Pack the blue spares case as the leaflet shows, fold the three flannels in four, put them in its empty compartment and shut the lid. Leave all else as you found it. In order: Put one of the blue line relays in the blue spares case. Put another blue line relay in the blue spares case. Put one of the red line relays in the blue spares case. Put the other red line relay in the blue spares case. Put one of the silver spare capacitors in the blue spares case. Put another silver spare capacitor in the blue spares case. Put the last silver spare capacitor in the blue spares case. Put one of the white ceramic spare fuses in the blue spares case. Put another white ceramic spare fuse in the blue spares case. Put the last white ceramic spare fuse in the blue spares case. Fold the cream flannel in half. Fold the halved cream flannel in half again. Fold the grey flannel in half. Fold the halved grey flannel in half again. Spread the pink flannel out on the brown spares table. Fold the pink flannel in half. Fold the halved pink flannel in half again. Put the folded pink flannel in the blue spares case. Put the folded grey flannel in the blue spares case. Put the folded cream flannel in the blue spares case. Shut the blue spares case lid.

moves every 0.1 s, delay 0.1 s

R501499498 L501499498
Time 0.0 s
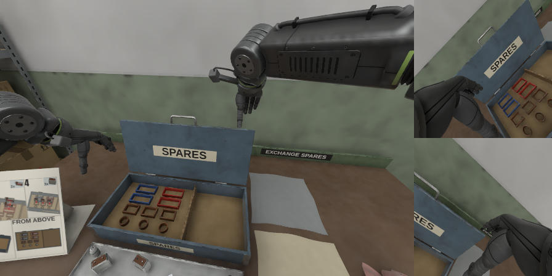C533 R525551356500600500527500596081t513490603i518589604m503590605r489590602l476588586e567508273 L422574336500600500473500404080t513510603i518411604m503410605r489410602l476412586e375562259 E516533

E500511
E499536
L501499499 E498567
E498589
E498590
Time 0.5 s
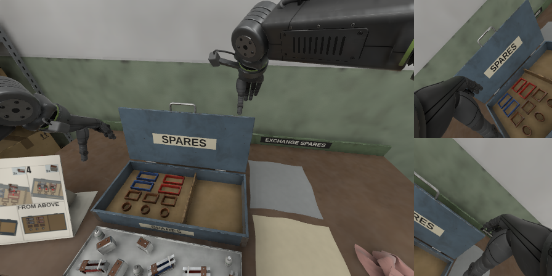C539 R525549357500600500527500596081t513490603i518589604m503590605r489590602l476588586e567505274 L422572337500600500473500404080t513510603i518411604m503410605r489410602l476412586e375560260 E515539

E498568
hold
hold
hold
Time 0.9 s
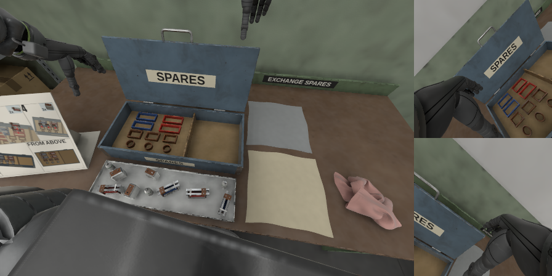C558 R524542361500600500526500597081t513490603i518589604m503590605r489590602l476588586e566499278 L421566340500600500474500403080t513510603i518411604m503410605r489410602l476412586e375553263 E515557

hold
hold
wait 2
E512497
E538492
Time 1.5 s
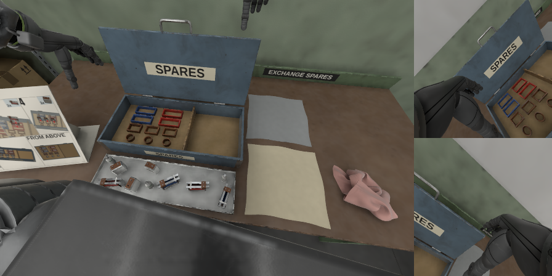C558 R525542361500600500527500596081t513490603i518589604m503590605r489590602l476588586e566499278 L422566340500600500473500404080t513510603i518411604m503410605r489410602l476412586e375553263 E515558

E572485
E603480
E620476
E618477
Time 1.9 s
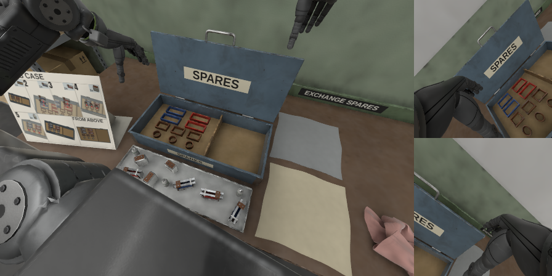C554 R567543344500600500558500582081t513490603i518589604m503590605r489590602l476588586e578500252 L464567359500600500442500418080t513510603i518411604m503410605r489410602l476412586e393554303 E535554

E597481
E562488
hold
hold
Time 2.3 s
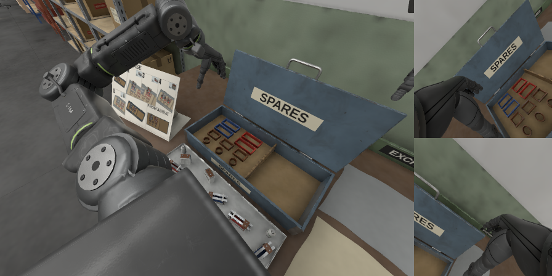C551 R599544316500600500581500559081t513490603i518589604m503590605r489590602l476588586e580501225 L506568364500600500419500441080t513510603i518411604m503410605r489410602l476412586e421556332 E554550

hold
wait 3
E498500
E485501
E460504
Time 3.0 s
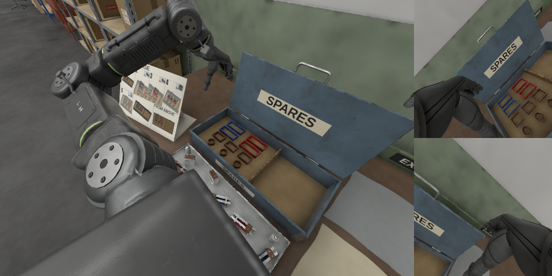C550 R601545314500600500582500558081t513490603i518589604m503590605r489590602l476588586e580501223 L508568363500600500418500442080t513510603i518411604m503410605r489410602l476412586e423556334 E555550

E426508
E393511
E366514
E348516
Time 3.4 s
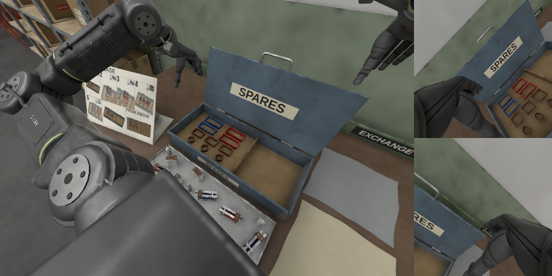C552 R579544335500600500566500575081t513490603i518589604m503590605r489590602l476588586e580501242 L478568362500600500434500425080t513510603i518411604m503410605r489410602l476412586e401555314 E541551

E340517
E344517
E359515
E385512
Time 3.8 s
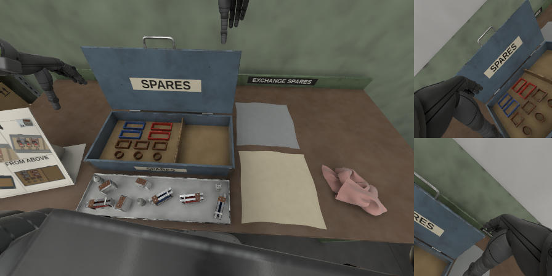C555 R501543363500600500509500600081t513490603i518589604m503590605r489590602l476588586e557500289 L404566324500600500491500400080t513510603i518411604m503410605r489410602l476412586e371554240 E505555

E419509
hold
hold
hold
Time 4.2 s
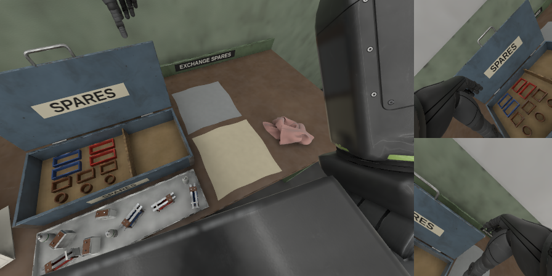C558 R449542353500600500469500595081t513490603i518589604m503590605r489590602l476588586e530499307 L375566279500600500531500405080t513510603i518411604m503410605r489410602l476412586e379553189 E482558

hold
hold
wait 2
B499501501
B494507503
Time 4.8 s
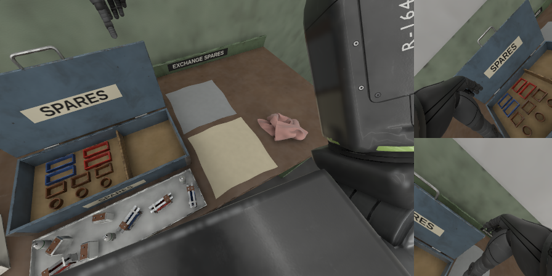C558 R446542352500600500466500594081t513490603i518589604m503590605r489590602l476588586e528499308 L374566276500600500534500406080t513510603i518411604m503410605r489410602l476412586e380553186 E480558

B486517506
B477527509
B470536512
B463543515
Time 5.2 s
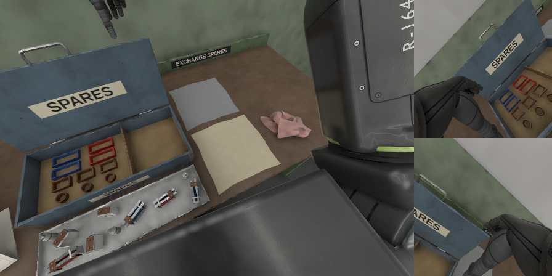C558 R446542351500600500466500594081t513490603i518589604m503590605r489590602l476588586e525498304 L374565275500600499534500406080t513510603i518411604m503410605r489410602l476412586e378553181 E480558

B459548517
B456551518
B456552518
B457550518
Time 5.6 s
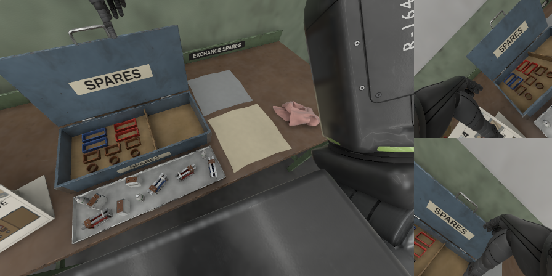C558 R446542351500600500466500594081t513490603i518589604m503590605r489590602l476588586e528499308 L374566276500600500534500406080t513510603i518411604m503410605r489410602l476412586e380553186 E480558

B461546517
R503500501 B465541515
B472534512
B479525509
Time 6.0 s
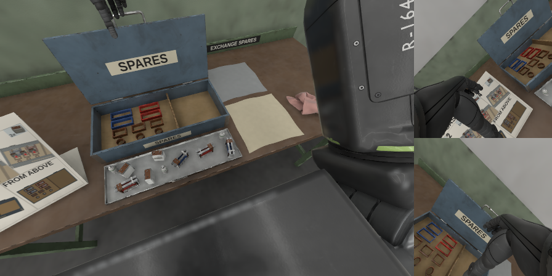C558 R446542352500600500466500594081t513490603i518589604m503590605r489590602l476588586e529499309 L374566276500600500534500406080t513510603i518411604m503410605r489410602l476412586e380553187 E480558

B488514505
hold
hold
hold
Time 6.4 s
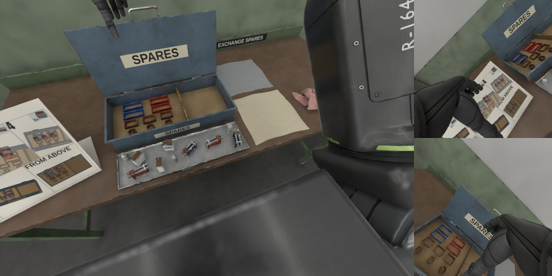C558 R447542353500600500466500594081t513490603i518589604m503590605r489590602l476588586e529499310 L375566277500600500534500406080t513510603i518411604m503410605r489410602l476412586e381553188 E480558

hold
hold
hold
hold
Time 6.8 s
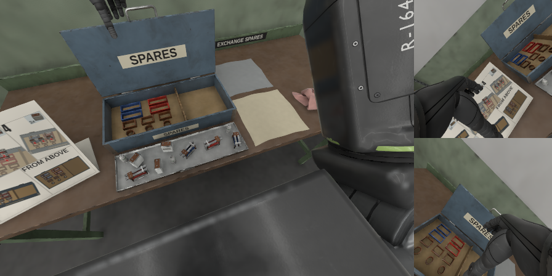C558 R446542352500600500466500594081t513490603i518589604m503590605r489590602l476588586e528499308 L374566276500600500534500406080t513510603i518411604m503410605r489410602l476412586e380553186 E480558

hold
hold
hold
hold
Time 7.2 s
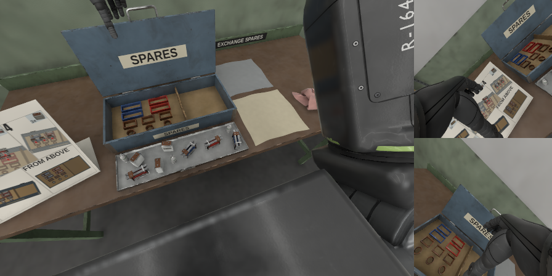C558 R446542352500600500466500594081t513490603i518589604m503590605r489590602l476588586e528499308 L374566276500600500534500406080t513510603i518411604m503410605r489410602l476412586e380553186 E480558

hold
hold
R502501500 L502501500
R502507500e499508500 L502506500e500507501
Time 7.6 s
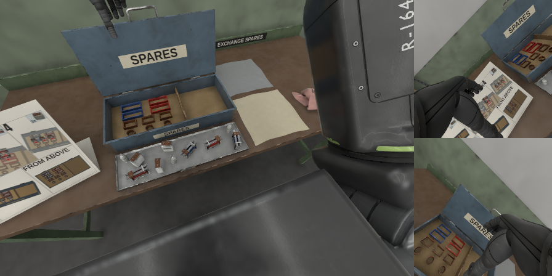C558 R446542352500600500466500594081t513490603i518589604m503590605r489590602l476588586e528499308 L374566276500600500534500406080t513510603i518411604m503410605r489410602l476412586e380553186 E480558

R502516499e498517500 L502515499e500516501
R502524499e499526500 L501524499e500524500
R501528499e499530501 L501528499e500528500
R501527499e499529501 L501528499e500528501
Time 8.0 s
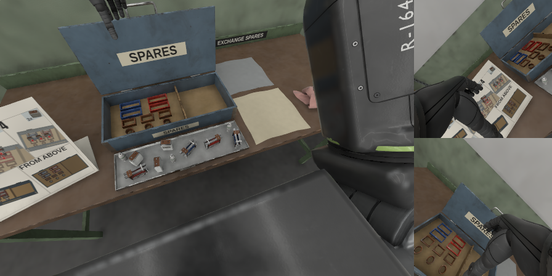C558 R446543352500600500466500594081t513490603i518589604m503590605r489590602l476588586e528499308 L374566276500600500534500406080t513510603i518411604m503410605r489410602l476412586e380553186 E480558

R502522499e498525500 L502521499e499524502
L502512499
hold
hold
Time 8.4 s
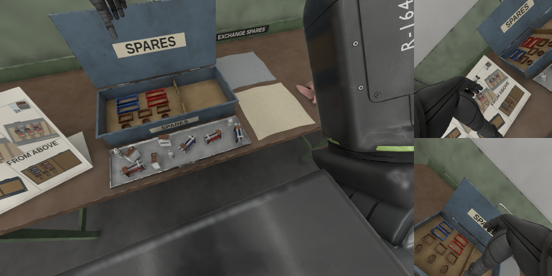C558 R446542352500600500466500594081t513490603i518589604m503590605r489590602l476588586e528499308 L374565276500600500534500406080t513510603i518411604m503410605r489410602l476412586e380553186 E480558

hold
hold
R509502499500499500500 L504500502501502500500
R519503498501498501500 L508500506501504500500
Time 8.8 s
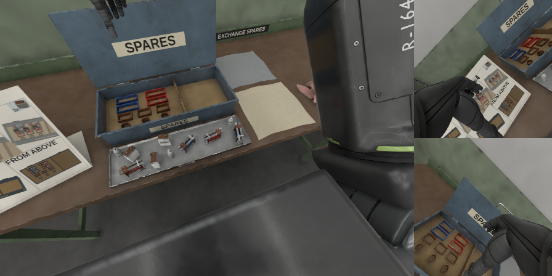C558 R446542352500600500466500594081t513490603i518589604m503590605r489590602l476588586e528499308 L374565276500600500534500406080t513510603i518411604m503410605r489410602l476412586e380553186 E480558

R534506497502496501500 L514501510502507500500
R546508496502495501500 L519501513503509501500
R557510495502493501500e560494503 L523502516504511501500e496503510
R563511495503492502500e567497500 L525502518504512501500e495503512
